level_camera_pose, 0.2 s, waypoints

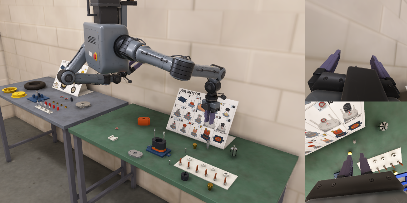R 334 603 1319, 0 100 0, 62 0 -78, 24. L -110 394 1911, 73 -51 45, 52 0 -85, 94. Base. Camera 1640, 1 35 94, 100 -2 0
R583651580500600500562500422024 L472598728573449545552500415094 B500500500

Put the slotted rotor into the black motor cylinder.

R585651579500600500565500424024 L472599728573449545552500415094
